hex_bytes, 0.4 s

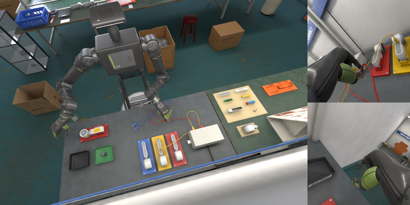R -663 876 262, -14 92 -37, -67 -36 -65, 16, tips 15 25 124, 15 69 125, 6 43 74, -10 40 66, -22 40 59. L 24 924 373, 34 84 -42, -52 54 66, 0, tips 15 -37 124, 16 -60 126, 7 -44 63, -10 -43 57, -22 -42 51. Base. Camera 1043, -6 87 49, 100 7 0

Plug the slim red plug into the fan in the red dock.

805800802800800800D6E8008008008008008008008008008008008008008008008A16488B977B934277FFF800800800800800800800800800800800800800800800800800800
